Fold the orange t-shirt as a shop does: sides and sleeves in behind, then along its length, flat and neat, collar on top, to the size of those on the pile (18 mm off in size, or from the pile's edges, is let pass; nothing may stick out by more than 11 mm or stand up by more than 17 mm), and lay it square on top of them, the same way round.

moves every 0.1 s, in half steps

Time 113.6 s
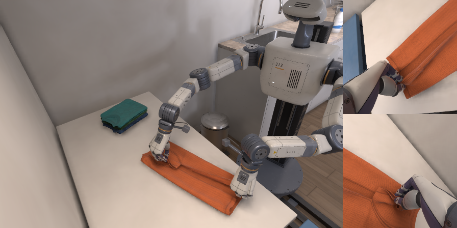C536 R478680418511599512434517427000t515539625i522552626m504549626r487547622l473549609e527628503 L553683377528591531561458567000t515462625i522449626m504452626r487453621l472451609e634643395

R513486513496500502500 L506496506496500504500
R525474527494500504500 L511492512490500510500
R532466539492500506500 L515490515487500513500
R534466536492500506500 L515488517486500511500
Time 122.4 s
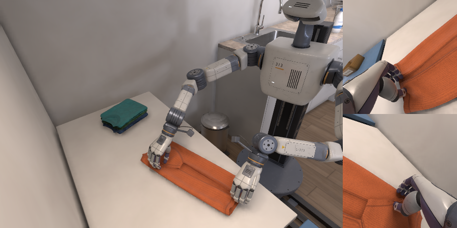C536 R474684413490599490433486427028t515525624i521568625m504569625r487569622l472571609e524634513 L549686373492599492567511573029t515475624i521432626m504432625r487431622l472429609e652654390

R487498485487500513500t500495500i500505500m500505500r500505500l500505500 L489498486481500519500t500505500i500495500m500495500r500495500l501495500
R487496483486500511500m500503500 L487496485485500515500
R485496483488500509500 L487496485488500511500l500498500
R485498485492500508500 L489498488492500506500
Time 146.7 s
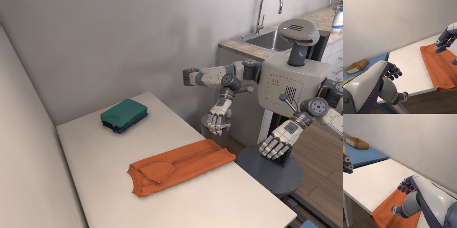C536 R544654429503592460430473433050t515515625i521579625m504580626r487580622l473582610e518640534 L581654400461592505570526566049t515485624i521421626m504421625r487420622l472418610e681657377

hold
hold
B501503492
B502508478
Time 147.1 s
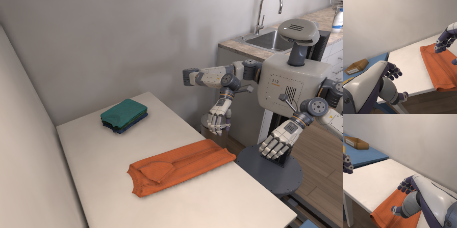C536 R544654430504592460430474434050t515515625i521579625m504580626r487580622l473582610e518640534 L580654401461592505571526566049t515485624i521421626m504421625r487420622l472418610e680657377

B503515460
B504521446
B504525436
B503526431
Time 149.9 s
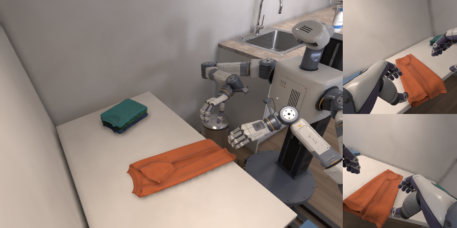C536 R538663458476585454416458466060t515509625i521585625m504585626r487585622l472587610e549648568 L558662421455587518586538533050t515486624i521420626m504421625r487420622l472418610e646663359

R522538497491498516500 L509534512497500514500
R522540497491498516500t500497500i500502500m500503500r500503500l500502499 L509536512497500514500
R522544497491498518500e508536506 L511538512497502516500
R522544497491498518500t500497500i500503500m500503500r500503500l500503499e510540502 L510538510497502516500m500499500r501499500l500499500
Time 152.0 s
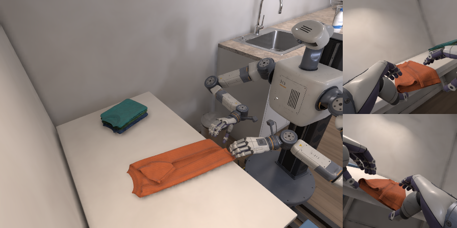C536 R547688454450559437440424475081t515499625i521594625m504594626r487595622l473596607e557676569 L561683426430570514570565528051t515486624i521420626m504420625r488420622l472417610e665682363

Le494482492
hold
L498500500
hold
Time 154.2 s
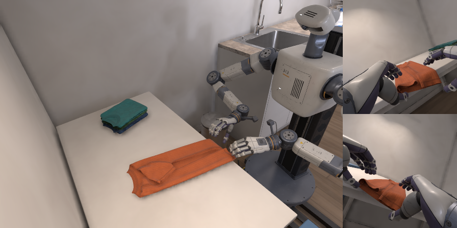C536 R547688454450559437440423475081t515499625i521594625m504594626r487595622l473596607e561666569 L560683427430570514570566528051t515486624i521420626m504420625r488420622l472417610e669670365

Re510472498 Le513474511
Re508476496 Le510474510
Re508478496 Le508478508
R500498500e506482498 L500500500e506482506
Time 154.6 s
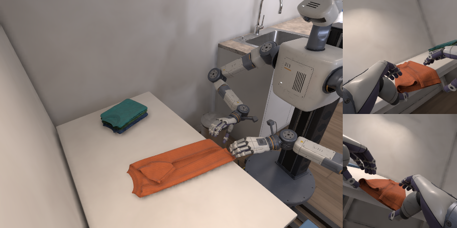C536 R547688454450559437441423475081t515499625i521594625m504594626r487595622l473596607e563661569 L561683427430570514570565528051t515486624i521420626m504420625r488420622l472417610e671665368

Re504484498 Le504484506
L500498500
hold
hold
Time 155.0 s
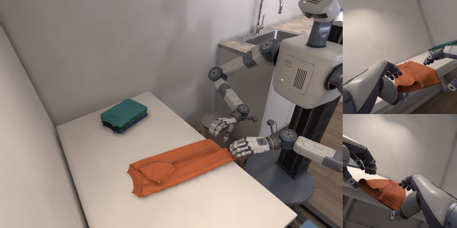C536 R547688454450559437440424475081t515499625i521594625m504594626r487595622l473596607e564659568 L561683427430570514570565528051t515486624i521420626m504420625r488420622l472417610e672663368

hold
hold
R498508496496500506500t500497500i500503500m500503500r500503500l500502499 L500504500500500502500
R496518492495498512500 L498508500500502504500
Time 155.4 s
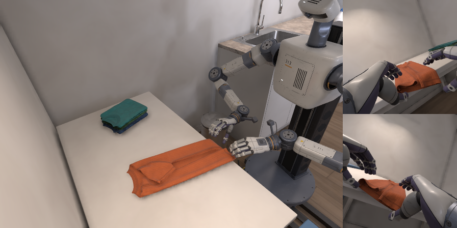C536 R547689454448557436443422477084t515497625i521596625m504596626r487597622l473596606e564659568 L561684427429569514570566528051t515486624i521420626m504420625r488420622l472417610e672663368

R496524490493498514500 L496512502500502506500
R496522490491498514500l499502499 L496512502500502506500
R492516490493498512500 L498512502500500506500
R484512491496500508500i500501500m500501500r501501500l499503499 L498512500
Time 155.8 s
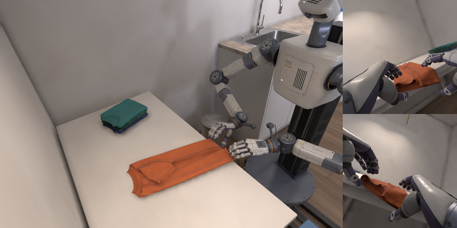C536 R545693452444548433451415480087t515496625i521598625m504597626r487598622l473596606e565663565 L560686427426566515567569527051t515486624i521420626m504420625r488420622l472417610e673665370

R480508491496500506500 L498510500500502504500
R478508493496500506500t500499500i499500500r500500499l500502499 L496512500498502506500t500501500i500499500m500499500
R472504491t500504501i499496501m500499500e493494486 L496512498
R467498487t500503500i500496500m500497500r500497500l500498501 L494508498500500504500r500499500l500499500
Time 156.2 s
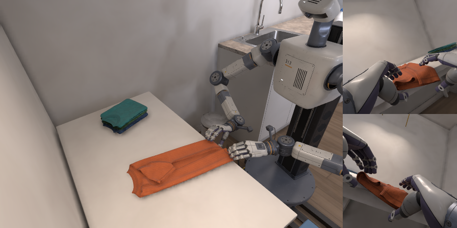C536 R540694450443545432453413482085t515497625i521596626m504598626r487598621l472599605e565663563 L559688427425564515565571526052t515487624i521420626m504419625r488420622l472417610e674667372

R471492487 L492508496500500504500
R480488491i500498500m500496500r500496500l500498501 L492510498498500504500
R490488496t500501499i500498500r500497500l500497501 L494508496
R496490500t500502500i500496500m500496500r500496500l500496502 L494508496498500504500t500501500i500499500
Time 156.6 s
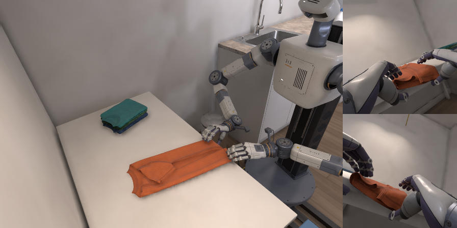C536 R536692448443546432453414481079t515499625i521593626m504593626r488594622l472595607e563662562 L557690426423562514564573525052t515487624i521419626m504419625r488419622l472416610e674668373

R502492502t500503500r500497500 L494508496
R502490502t500504500i500497500m500495500r500495500l500496502 L492508498498500504500
R504492502i500497500 L492504498
R506492502t500503500i500496500m500495500r500495500l500496501 L492502496
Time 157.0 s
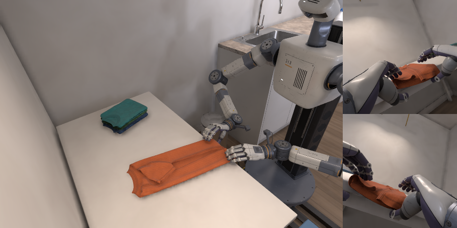C536 R537690449443546432453414481070t515503625i521589626m504588626r488589622l473590609e563661563 L556691426422560514562575524053t515487624i521419626m504419625r488419622l472416610e674669374

R508494502t500503500i500496500l500497500 L492502494
R506492502t500503500i500496500m500495500r500495500l500497500 L492500496
R508492504t500503500i500496500r500497500l499500499 L492500496
R508494504t500503500i500496500m500495500r500495500l499501499 L490500496
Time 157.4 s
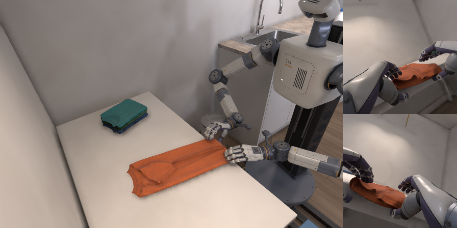C536 R538689449443546432453414481062t515507625i521584626m504583626r488584622l473583611e563661563 L554691425422560514562575524053t515487624i521419626m504419625r488419622l472416610e673669374

R510494504t500503500i500496500r500497500l499503498 L490500496
R510494504t500509500i500495500m500495500r500495500l499498498 L492500498
R510494506t500504500l499508498 L496500498
R508496506t500504500i500495500m500495500r500495500
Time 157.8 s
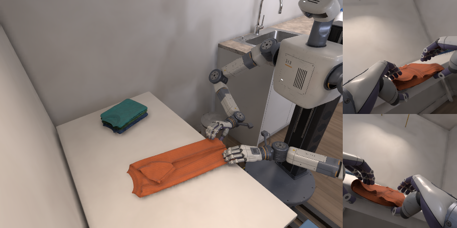C536 R540688450443546432453414482050t515513625i521578626m504578626r488579622l472586610e564661564 L552691424422560514562575525053t515487624i521419626m504419625r488419622l472416610e672670374

R510496504t500504500
R510496502i500495500m500496500r500495500e498496500
R508496502t500504500r500497500
R506496502t500505500i500495500m500496500r500496500
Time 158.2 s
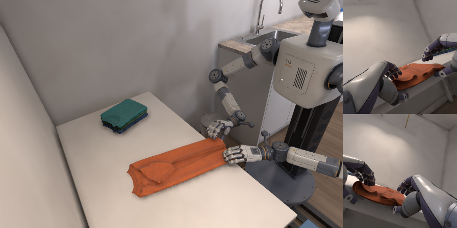C536 R542687451443546432453414481041t515517625i521573626m504574626r488574622l472590609e564660565 L553691424422560514562575524053t515487624i521419626m504419625r488419622l472416610e672669374

R508498504t500505500r500497500
Rt500505500i500495500m500495500r500495500
R506500502t500505500
R504502502t500505500i500496500m500495500r500495500
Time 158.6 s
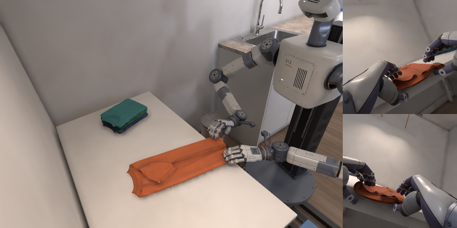C536 R543687451443546432453414482030t515523625i521568626m504568626r488569622l472590609e564661565 L553691424422560514562575524053t515487624i521419626m504419625r488419622l472416610e672669374

R506502502t500505500i500497500
R504502502t500505500i500496500m500495500r500496500
R504502502t500506500
Rt500505499i500496499m500498499r500493500
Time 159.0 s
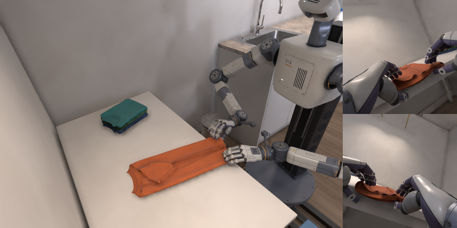C536 R544687452443546432453414482019t515529625i521564626m504563626r488564622l472590609e565661566 L553691424422560514562575524053t515487624i521419626m504419625r488419622l472416610e672669374

R502502500t500504500i500497500m500497500r500497500l500497500
R502502500t500505498i500496499m500497499r500493500l500484500
R502502500t501511497i500494499m500496499l500473500
R502502502t501516494i500491497m500495498r500495500l500473500
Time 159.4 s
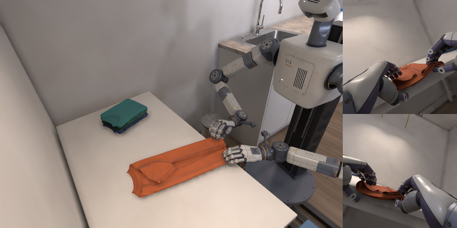C536 R545687452443546432453414482006t516538623i521558624m504560625r488557622l472569610e565661566 L553691424422560514562575524053t515487624i521419626m504419625r488419622l472416610e672669374

Rt501513496
R502502502m500497499
R502502500
R502502500i499494498m500497499r500499500l500499500
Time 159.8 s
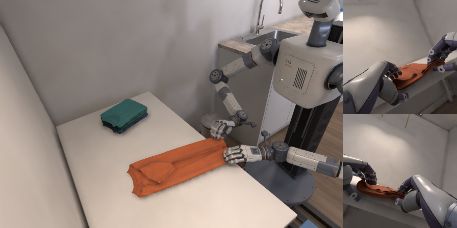C536 R545688452443546432453414481002t516540622i521557624m504558624r488556622l472557610e565662566 L553691424422560514562575524053t515487624i521419626m504419625r488419622l472416610e672669374

Rt500509497r500498500l500499500
hold
Ri500493498m500497499l500499500
Ri500492498
Rt501509497r500498499l500499500
Rt501510496m501496499
Rt501511496i500492497l500499500
hold
Rm500496499l500499500
Rr500498500
R502500500
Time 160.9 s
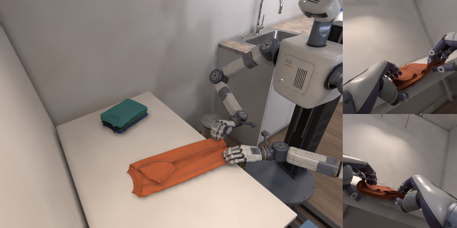C536 R545688452443546432453414481002t516540623i521557625m504556625r487553622l472554610e565662566 L553691424422560514562575524053t515487624i521419626m504419625r488419622l472416610e672669374

R504500502t500512496l500499500
R506500502
R506500504i499491497 L498500500500500502500
R506500504m500496498
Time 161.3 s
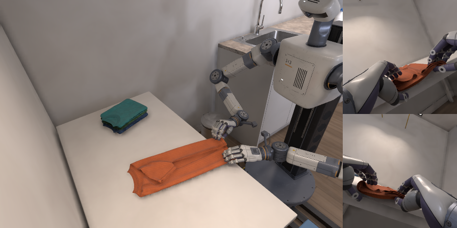C536 R546688452443546432453414481001t516540623i521557625m504556625r487553622l472553610e565662566 L552691424421560514561575524053t515487624i521419626m504419625r488419622l472416610e672669375

R506500504 L498498500
R506500504m500495498r500498500 L500498500498500502500t501497500i500501500m500501500r500506500l501506500
R506500502 L500498500498500504500t501491500i499504500m500502500
R506500502 L502498500498500504500t500498500i500501500m500501500
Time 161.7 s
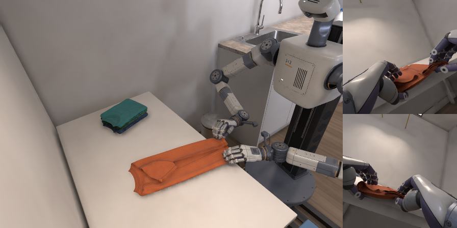C536 R547688453443546432453414481001t516540623i521557625m504556625r487552622l472553610e566662566 L552691424420559514560576524047t515483624i521421626m504420625r488424622l473422610e672670375

Rt501513495l500499500 L504496502498500504500t500492499i500505499m500503499r500503500l500503500
L504494502498500504500t501487498i500508499m500505499r500503500l500503500e502496496
L504494502498500504500t501484497i500510499m500506499
L504494502498500506500t501486497i500508499m500506500r500503500l500503500
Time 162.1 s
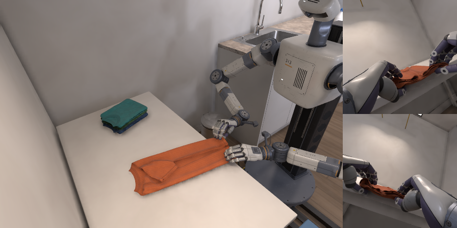C536 R548688453443546432453414481001t516540623i521557625m504556625r487552622l472553610e566662567 L553690424418556513558578523027t516469622i521430625m504426624r488427622l473425610e672670375

L506496502t500491498i500507499m500506500r500505500l500505500
L506494502498500504500t500493499i500506499m500506500r500505500l500506500
L504494502498500504500t499510503i500499501m500501501r500502500l500502500
L504496502498500504500t499510504i500499502m500503501r500502500l500502500
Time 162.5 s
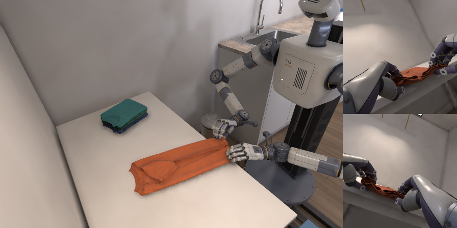C536 R548688453443546432453414481001t516540623i521557625m504556625r487552622l472553610e566662567 L554688425417554512555580522020t516468623i521434624m504431625r488432622l473430610e673670375

L504498502498500504500t499505502i500498501m500500501r500504500l500503500
L504498502t501492498i500504499m500502499l500504500
L504498502500500502500t500498500i500503500m500503500
L502498502500500502500t500498500i500502500m500501500r500503500l500503500
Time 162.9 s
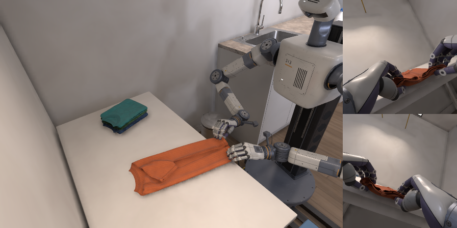C536 R548688453443546432453414481001t516540623i521557625m504556625r487552622l472553610e566662567 L555688425416552512554582521018t516467623i521436625m504434625r488435622l473434610e674670375

L502500500t500495499i500503500m500502500
Lt501486496i500508498m500504499r499503500l500503500
L500500500t501487496
Lm500504499r500503500l500503500
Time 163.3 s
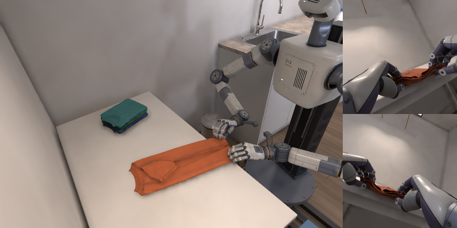C536 R548688453443546432453414481001t516540623i521557625m504556625r487552622l472553610e566662567 L555688425415552512553582521003t516458621i521441624m504437624r487439622l472437610e674670376

Lt500499500i500501500m500502500r500503500l500503500
Lt500503501i499500500m500501500
Lt499504502i500499501m500500501
Lt499505502r500501500l500501500
Lt499504502
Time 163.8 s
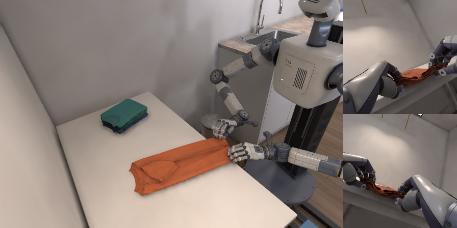C536 R548688453443546432453414481001t516540623i521557625m504556625r487552622l472553610e566662567 L555688425415552512553582521009t515463623i521440625m504438625r487442622l472440610e674670376

Lr500502500l500502500
hold
Lm500501500
Lr500501500
Lt500501500
Ll500501500
Lt500497500i500502500m500501500
Lt501491498i500504499m500502499
Lt502486495i499507497m500504498
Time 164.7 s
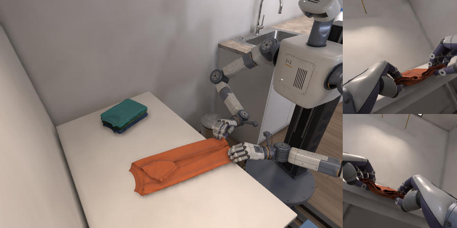C536 R548688453443546432453414481001t516540623i521557625m504556625r487552622l472553610e566662567 L555688425415552512553582521003t515460623i521443624m504440625r487444622l472442610e674670376

Lt502486495i499508498m500504499r500502500l500501500
hold
hold
Lt501488496m500504499l500501500
Li500508497r500502499
Ll500502500
Lt502487495m500504499
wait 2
Li499509497
R500496500500500498500 L500498500r500501500
